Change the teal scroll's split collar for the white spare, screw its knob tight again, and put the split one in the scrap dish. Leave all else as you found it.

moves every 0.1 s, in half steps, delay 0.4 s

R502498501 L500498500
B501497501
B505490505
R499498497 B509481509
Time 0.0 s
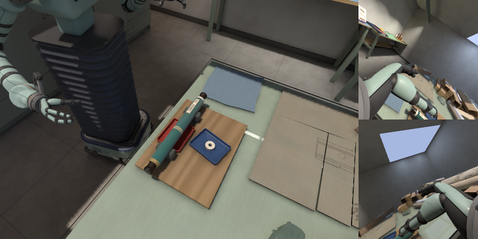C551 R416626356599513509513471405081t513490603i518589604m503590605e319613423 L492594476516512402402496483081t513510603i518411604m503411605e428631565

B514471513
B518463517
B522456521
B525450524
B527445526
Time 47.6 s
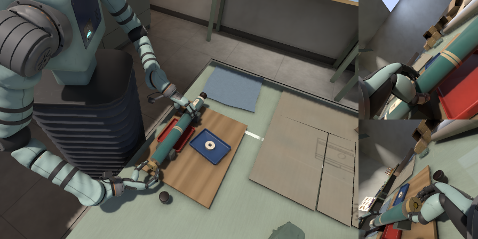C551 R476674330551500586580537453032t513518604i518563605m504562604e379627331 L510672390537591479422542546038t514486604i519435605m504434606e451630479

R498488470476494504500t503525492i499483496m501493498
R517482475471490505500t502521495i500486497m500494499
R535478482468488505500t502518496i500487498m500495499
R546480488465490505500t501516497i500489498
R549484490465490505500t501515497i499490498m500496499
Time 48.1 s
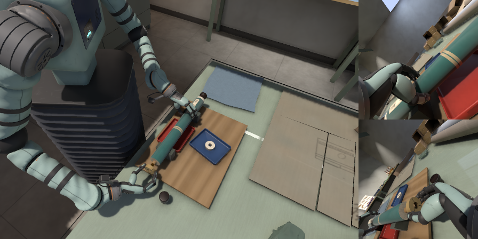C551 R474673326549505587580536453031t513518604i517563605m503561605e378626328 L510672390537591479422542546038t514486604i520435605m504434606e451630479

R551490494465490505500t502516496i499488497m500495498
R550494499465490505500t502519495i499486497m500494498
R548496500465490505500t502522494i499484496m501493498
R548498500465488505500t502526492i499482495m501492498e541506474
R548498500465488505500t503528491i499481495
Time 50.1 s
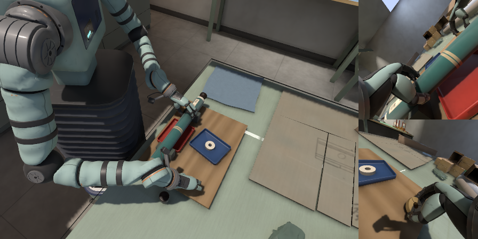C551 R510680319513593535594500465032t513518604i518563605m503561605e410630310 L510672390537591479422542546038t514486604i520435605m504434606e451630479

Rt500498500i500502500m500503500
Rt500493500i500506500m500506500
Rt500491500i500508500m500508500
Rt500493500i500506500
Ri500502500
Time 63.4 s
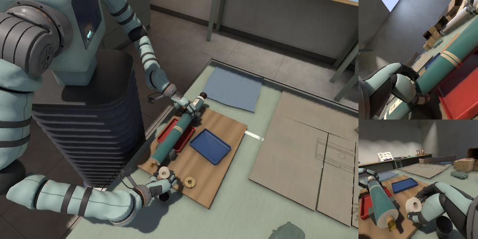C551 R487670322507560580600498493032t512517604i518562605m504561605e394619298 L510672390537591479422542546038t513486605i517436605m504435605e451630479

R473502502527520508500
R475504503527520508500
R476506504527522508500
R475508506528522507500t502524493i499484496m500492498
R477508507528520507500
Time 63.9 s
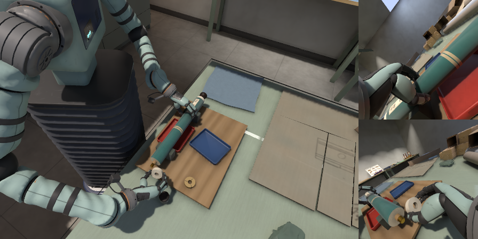C551 R480670322521538590596510474032t513517604i518563605m504561605e387620304 L510672390537591479422542546038t513487605i517436605m504435605e451630479

R477508507527520508500
R478508508527520508500
R488506516528520507500
R497504520527520508500
R500500513516512505500
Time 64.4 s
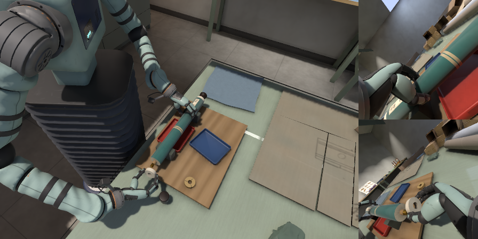C551 R474672323537515591588526460032t512518604i518563605m503561605e380621312 L510672390537591479422542546038t513487605i517436605m504435605e451630479

R501498506
hold
hold
hold
R503498505t503523494i499485497
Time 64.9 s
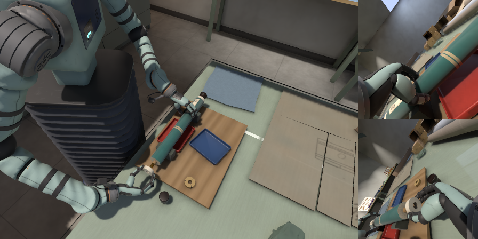C551 R472673325551500586579540454032t512518604i518563605m503561605e376623320 L510672390537591479422542546038t513486605i517436605m504435605e451630479

R505498509
R506498512
R506498512
R506498512
R504496511t502521494m500493498
R505496509
R505498509
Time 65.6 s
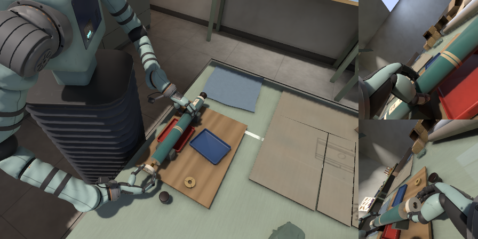C551 R473673327551500586579540454032t513518605i518563606m503561605e377623321 L510672390537591479422542546038t513487605i517436605m504435605e451630479

R506498512
R506496512
R505496509
R505498509
R506498512
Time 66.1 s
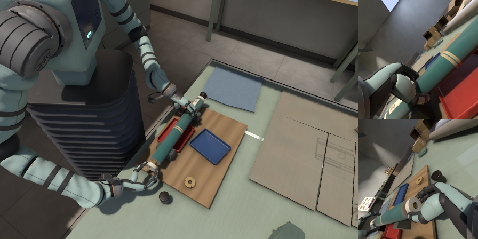C551 R475673330551500586579540454032t513518605i518563606m503561605e377624322 L510672390537591479422542546038t513487605i517436605m504435605e451630479

R506496512
R504496508
hold
hold
R499498502498500499500t501516497i499490498m501495499
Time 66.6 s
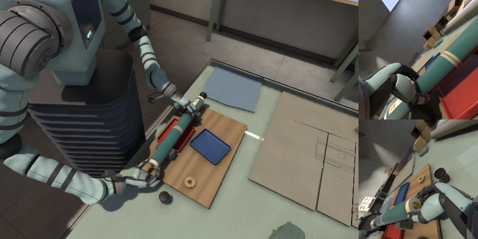C551 R477673332551500586579540454032t513518605i518563606m503561605e378624323 L510672390537591479422542546038t513487605i517436605m504435605e451630479

Rt500505500i500497500m500498500
R500498500498500499500t500499500i500501500m500501500
Rt500499500i500502500m500501500
Rt500499500i500502500m500502500
R497496500t500501500i500499500m500500499
R490496487494498501500t500497500i500503500m500503500
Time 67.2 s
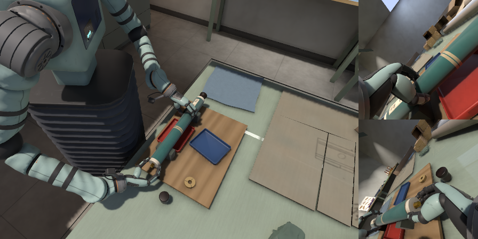C551 R477673333550500586579540454033t513517605i518563606m503561605e378625324 L510672390537591479422542546038t513486605i517436605m504435605e451630479

R484496472486496502500t500492500i500507500m500508500
R483494466476494501500t500492499
R485492468468490502500t500495499i500504499m500505500
R491488467463488504500
R498486468463488504500i500499500
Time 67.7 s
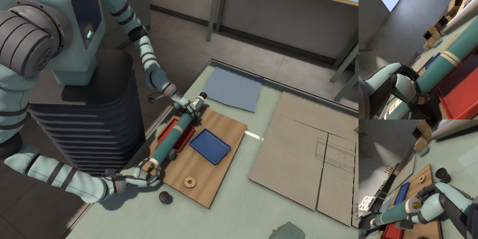C551 R476673332550502587580538453037t512515605i518565606m503563605e378624323 L510672390537591479422542546038t513486605i517436605m504435605e451630479

R505484468465490503500 Lt503460485i500527492
R508484468465490505500
R508482468465490505500
R509482469465490503500
R512484472465488503500
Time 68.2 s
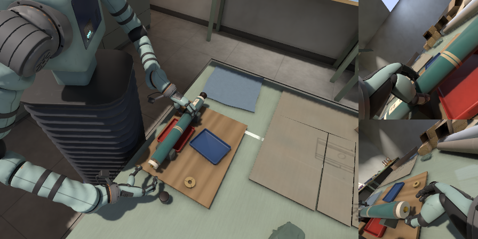C551 R473672322542529586583526451050t512508604i518571605m503570605e375618313 L510672390537591479422542546038t513487605i517436605m504435605e451630479

R514486473463488504500
R517490478464490507500
R520492488465492508500e524478463
R521492493464492510500e512514504
R522496495463494511500
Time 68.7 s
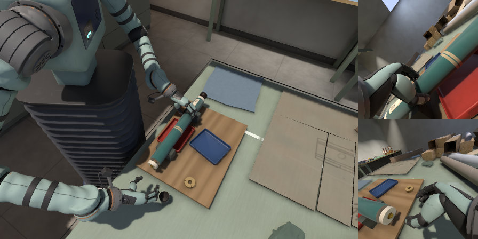C551 R475670313531558575587513453050t512508604i518570606m503570605e376609298 L510672390537591479422542546038t513486605i518436605m504435605e451630479

R524498496463494511500
R523500500463494511500
R523500500463494511500
R524500501463494511500
R523504503463494511500 Lt504461486
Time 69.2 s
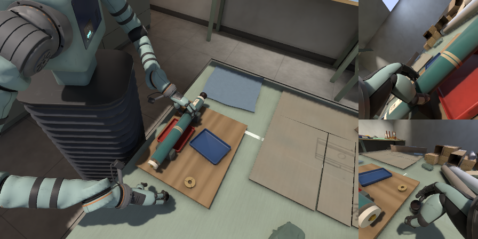C551 R480669308520582553590506457050t512508604i518570606m503570605e381608293 L510672390537591479422542546038t513486605i518436605m504435605e451630479

R519508505464494510500
R512512504466494511500
R506514505468496511500
R501510506479496507500
hold
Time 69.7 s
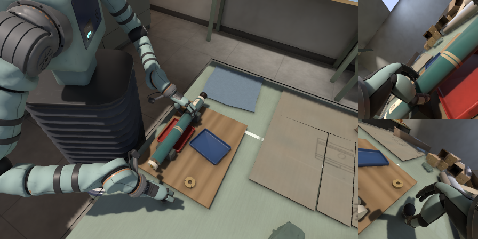C551 R486671307508597522592501462050t512508604i518570606m503570605e388618299 L510672390537591479422542546038t513486605i518436605m504435605e451630479

hold
hold
hold
R500494500
R500480500504502498500t500498501i500502500m500502500
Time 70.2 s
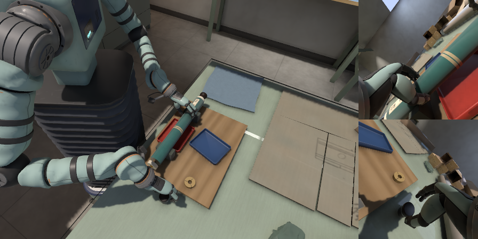C551 R488674307501600500594500465050t512508604i518570606m503570605e393623304 L510672390537591479422542546039t513487605i518436605m504435605e451630479

R499464502512504497500
R497464500522506495500t500499500
R497470498529508492500
R493474499535510492500
R488482506536510490500
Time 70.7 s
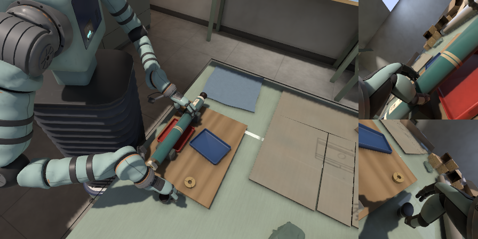C551 R488673307501600501594500465051t512508604i518571606m503571605e393623304 L510672390537591479422542546039t513487605i518436605m504435605e451630479

R483492512536510490500
R480502515535510492500
R479506514535510492500
R479508514534510489500
R479508514534510489500
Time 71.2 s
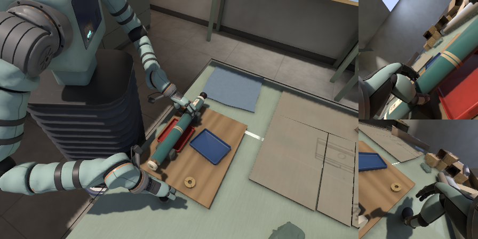C551 R487665307509595529591504458053t512507604i518572606m503572605e388618300 L510672390537591479422542546039t513487605i518436605m504435605e451629479

R479508514535510492500
R479510517535510492500
R479510517536508490500e487484494
R479510514536510490500
R480510515535510492500
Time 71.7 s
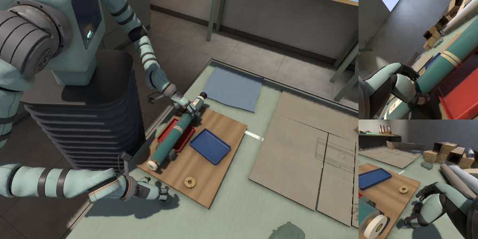C551 R482667312521579557587511452053t512507604i518572606m503572605e380613300 L510672390537591479422542546039t513487605i518436605m504435605e451630479

R479510517535510492500
R481508518535510492500
R481508518536510490500
R482510519536510490500
R490510523535510492500
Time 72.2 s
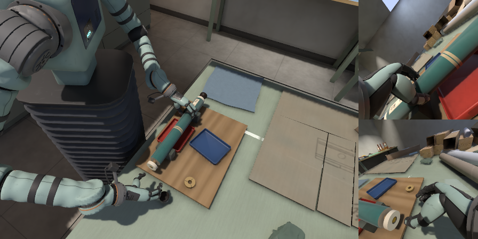C551 R476670316533554577584521449053t512507604i518572606m503572605e376611300 L510672390537591479422542546039t513487605i518436605m504435605e451629479

R496510525535510492500
R500510526535510492500
R506508525532508492500
R510502523519504495500
R511498522507502498500
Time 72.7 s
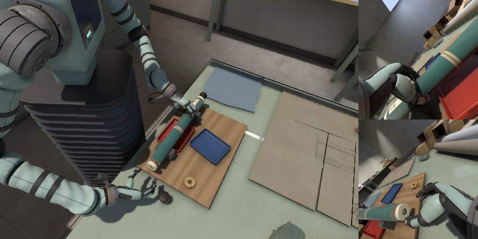C551 R472672321545523587581531450053t512507604i518572606m503572605e374619316 L510672390537591479422542546039t513487605i518436605m504435605e451629479

R509498520
R511498519t500504500i500498500m500497500
R507498513t500509500i500493500m500492500
R504498508t500513500i500489500m500488500
Ri500489500m500489500
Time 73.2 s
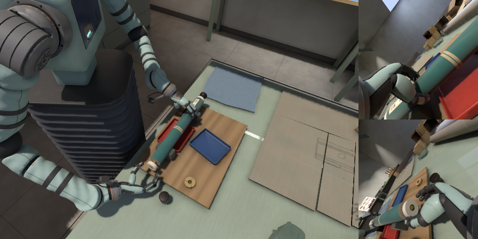C551 R474674328551500586580537453053t512507604i518572606m503572605e378625324 L510672390537591479422542546039t513487605i518436605m504435605e451629479

R500496503t500505500i500497500m500499500
Rt502516497i499491498m500497499
Rt503531490i499482495m501493497
Rt504537485i499475492m501488496
Rt504535485
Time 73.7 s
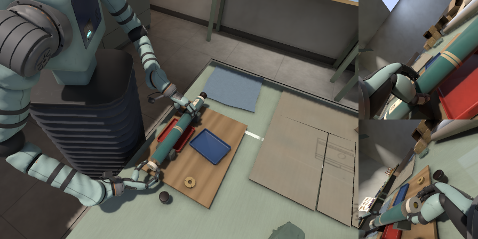C551 R476674331551500586580537453035t512516604i518564606m503562605e379625326 L510672390537591479422542546039t513487605i518436605m504435605e451629479

Rt505536485i499473491m500486496
Rt504532487i499476492m500487496
R502496504t504529489i499478494m500489497
R505496509t503524492i499483496m501492498 Lt505461485i499526492m499514496
R506496512t502518495i499487497m501494499
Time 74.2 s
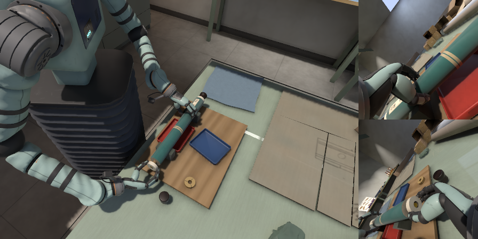C551 R476674331551500586580537453031t512519604i518564606m504562605e378625326 L510672390537591479422542546039t513487605i518436605m504435605e451629479

R506496512t502515496i499489498m501495499
R507496513t502514497i499490498m500495499
Rt502515497i499488498
Rt503522494i499484496m500492498
R499498502t504528491i499481495m500491497 L499498502500500500500
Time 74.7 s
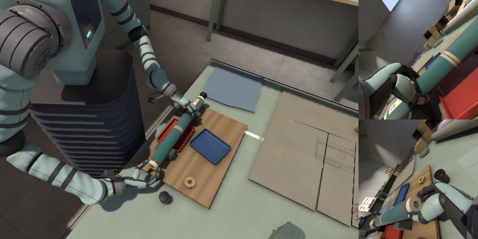C551 R476673332551500586580537453031t512518604i518563605m503561605e378625326 L510672390537591479422542546039t512487604i517436605m503435605e451629479

hold
hold
hold
hold
hold
